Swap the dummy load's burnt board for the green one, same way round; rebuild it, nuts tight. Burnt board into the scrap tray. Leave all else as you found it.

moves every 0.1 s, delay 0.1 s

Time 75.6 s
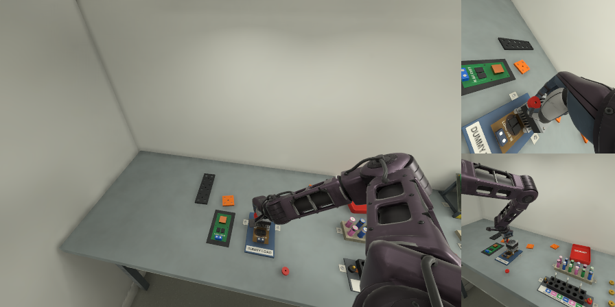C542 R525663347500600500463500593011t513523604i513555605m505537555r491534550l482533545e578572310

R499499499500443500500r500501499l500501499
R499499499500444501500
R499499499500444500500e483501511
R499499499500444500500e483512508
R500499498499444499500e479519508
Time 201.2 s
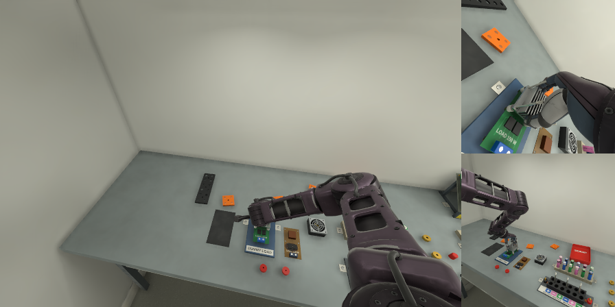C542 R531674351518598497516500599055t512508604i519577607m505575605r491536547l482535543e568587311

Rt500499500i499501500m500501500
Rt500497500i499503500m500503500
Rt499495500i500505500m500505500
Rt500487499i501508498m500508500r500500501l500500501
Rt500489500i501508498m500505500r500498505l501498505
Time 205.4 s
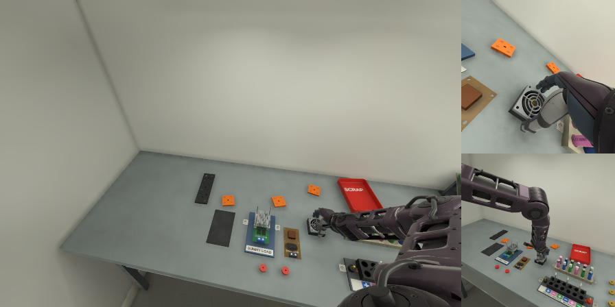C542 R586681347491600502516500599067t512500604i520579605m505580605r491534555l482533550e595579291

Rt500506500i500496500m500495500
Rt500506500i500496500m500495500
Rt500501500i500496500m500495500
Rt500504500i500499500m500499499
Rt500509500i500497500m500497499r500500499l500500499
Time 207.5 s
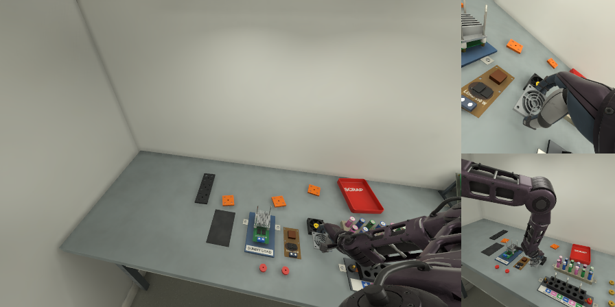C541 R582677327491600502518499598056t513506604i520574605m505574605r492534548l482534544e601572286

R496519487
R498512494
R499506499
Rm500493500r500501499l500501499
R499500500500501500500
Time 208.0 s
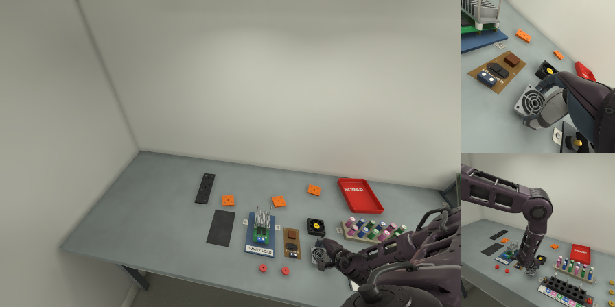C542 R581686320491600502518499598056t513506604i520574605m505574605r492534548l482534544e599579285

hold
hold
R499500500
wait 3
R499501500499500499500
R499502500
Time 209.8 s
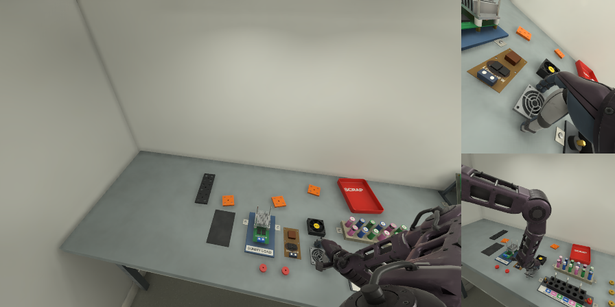C542 R581687320492600502519500598075t512496604i520583605m505583605r492534549l482534545e598580287

Rt500501500l500500503
Rr500500502l500500501
Rm500499499r500500502l501499502
hold
R499498500m500496500l500500501
R499489500m500495500
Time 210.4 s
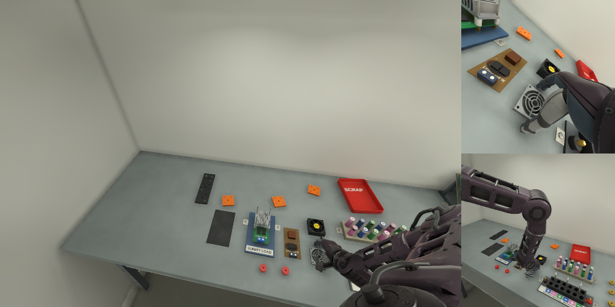C542 R581687320492600502519500598076t512496604i520583605m505588604r492534555l482533550e598580287

R499478501500500499500m500496501
R501470508499500497500
R501469518499499495500
R503479533498499491500m500499500
R505490545498499487500
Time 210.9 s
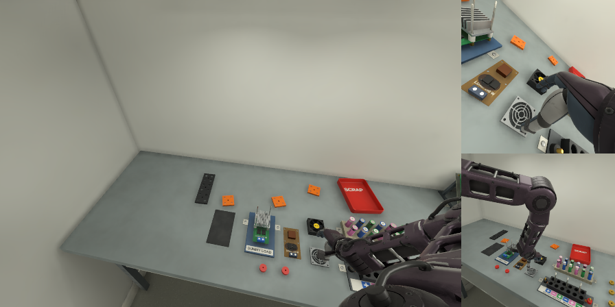C541 R582675325498600500518500598074t512496604i520583605m505583605r492534555l482533550e601571286

R505497549498499486500
R505500546498499487500
R503505532498499491500
R501509519499500494500
R500508508
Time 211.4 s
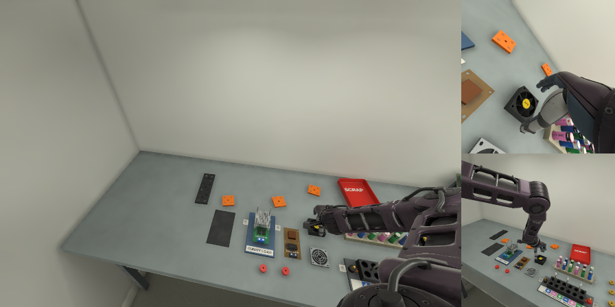C542 R585675346518598496517501599074t512496604i520583605m505583605r492534555l482533550e596575292

R500504501
R500502499
hold
hold
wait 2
R499507499
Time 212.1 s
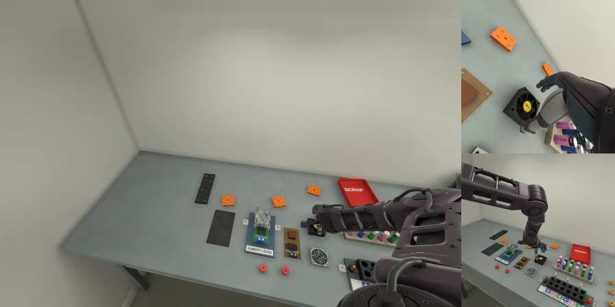C542 R585677348519598497517500599074t512496604i520583605m505583605r492534555l482533550e593578294

R499515499
R499517499
R498515499
R498510500
R499505500500500499500
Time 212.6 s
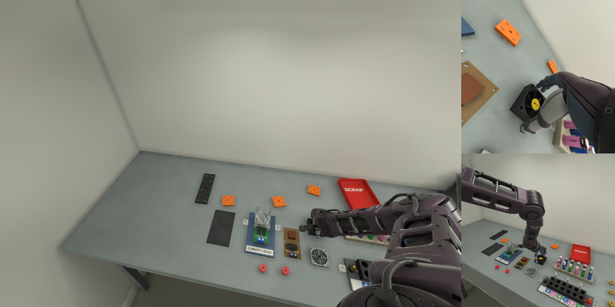C542 R585684348519598496517500599074t512496604i520583605m505583605r492534555l482533550e590583295

Re497500503
hold
hold
Rt500506500i500495500m500495500
hold
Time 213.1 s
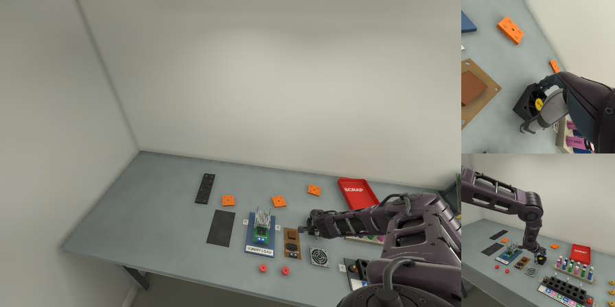C542 R585686348520598496517500599074t512496604i520583605m505583605r492534555l482533550e589584296

Rt500506500i500495500m500495500
Rt500506500i500495500m500495500
Rt500506500i500495500m500495500
Rt500506500i500495500m500495500
Rt500501500i500499500m500499500
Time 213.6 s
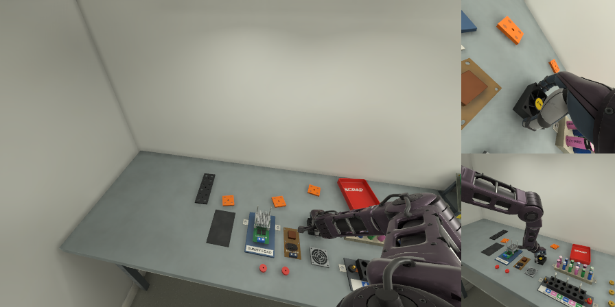C542 R585686348520598496517500599058t513505604i520575605m505575605r492534555l482533550e589584296

Rt500507500i500497500m500498500
Rt501513500i499495501m500495500r500500498l501500498
Rt501517499i499492500m500493499
Rm500492499r500500497
Ri499491500m500491499l500500498
Rr500500498
Rt500516499r500500498l500500498
Ri500492500m500492499r500500498l500500498
R499497499
R499487499r500500498l500501498
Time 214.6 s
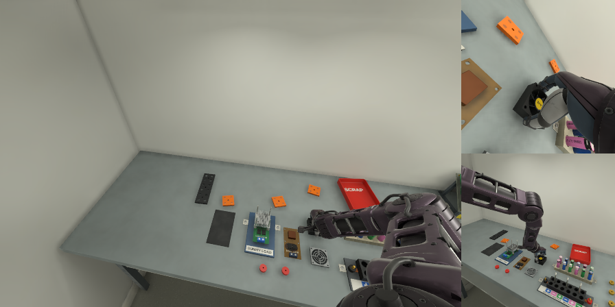C542 R585686348520598496517500599055t512506605i520574605m505574605r492533551l482533546e589584296

R499475500
R499464500
R499457499t501516499r499501499l500501499
R495455499
R488458500
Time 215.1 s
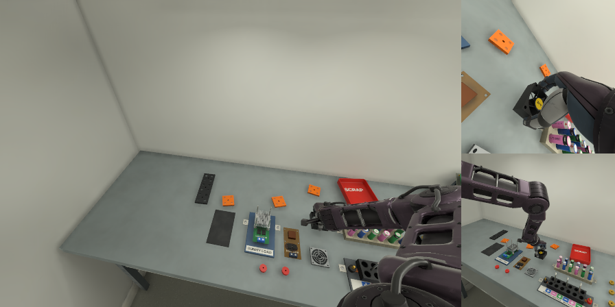C542 R585671348520598497517500599055t512506605i520574605m506574605r492534549l482534544e596574293

R476467502
R465477503r500501499
R458488503
R455496503
R453500504e481514520
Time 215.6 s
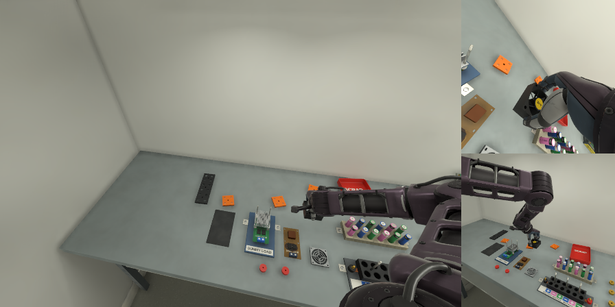C542 R572656349520598496517500599055t512506605i520574605m506574605r491535548l482535543e597569292

R454500504e478512522
R454500503500501500500
R454500502
R454500502
R457500503
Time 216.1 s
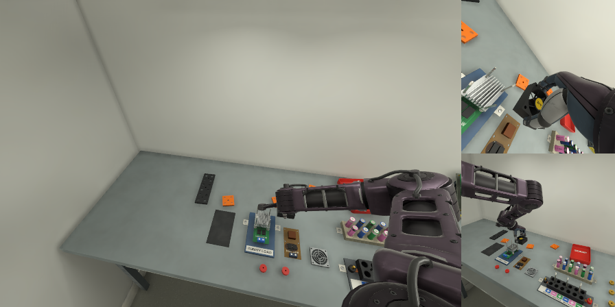C542 R547657350520598496518500598055t512506605i520574605m506574605r492535547l482535543e586576303

R463501502
R473502501
R486503500
R495503500
hold
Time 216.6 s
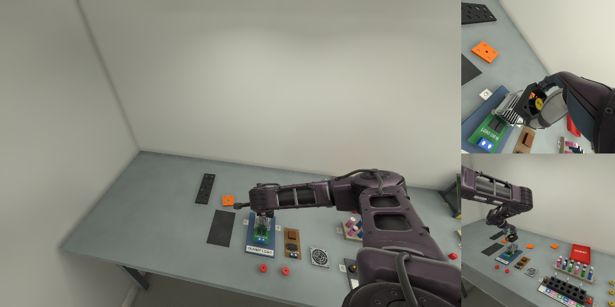C542 R531658352520598496518500598055t512506605i520574605m506574605r492535547l482535543e575582309

R500500499t502516499m499492499r500501499
hold
hold
hold
R500500498500501500500
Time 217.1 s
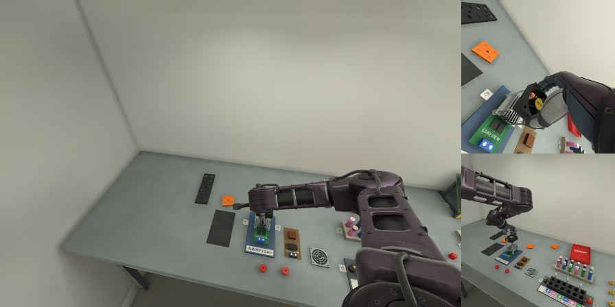C542 R531658352520598496518500598055t513506605i520574605m505574605r492536547l482535543e575582309

hold
R499500498500501500500
hold
hold
hold
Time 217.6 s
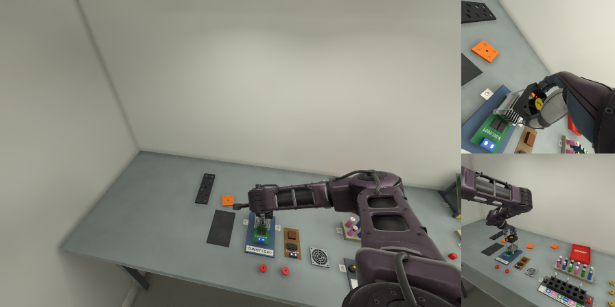C542 R531659351520598496519500598055t513506605i520574605m505574605r492536547l482535543e575583309

R500499499
hold
hold
hold
R499499499501499500500t500516499
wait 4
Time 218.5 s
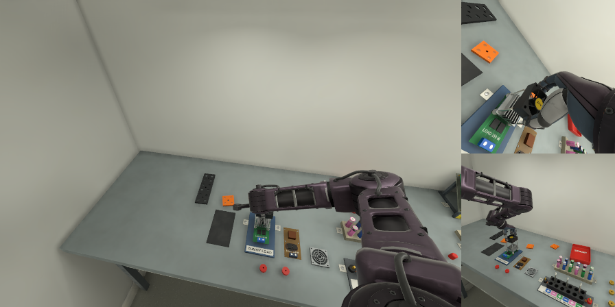C542 R531659351520598497518500598055t513506605i520574605m505574605r492536547l482535543e575583309

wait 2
R500500499500499501500
R500501500
R499501499
R498502499
R499502499
hold
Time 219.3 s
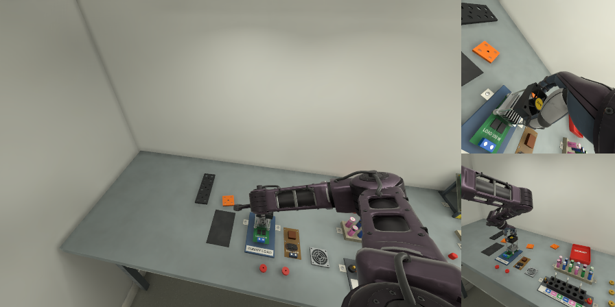C542 R531659352519598497517500598055t513506605i520574605m505574605r492536547l482535543e575583309

R500500499
hold
Rt499516498m501492499
hold
hold
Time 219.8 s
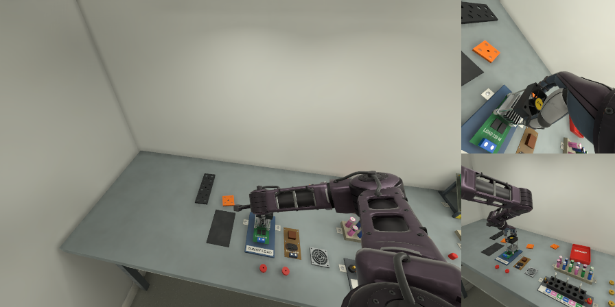C542 R531660352519598497517500598055t512506604i520574605m505574605r492536547l482535543e575583309

R499504499
R499509499
R499511499
R499512499e495503502
R499516499
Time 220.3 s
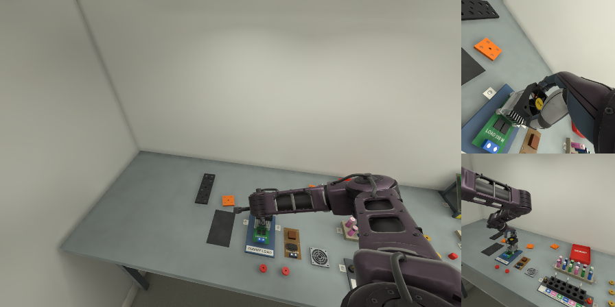C542 R531664352519598497518500598055t512506604i520574605m506574605r492536547l482535543e574585309

R500518499
R500513499t501516499m499492499
R499507499t501512500i499494500m499494500
Rt500504500i500498500m500498500
Rt500499500i500501500m501501500
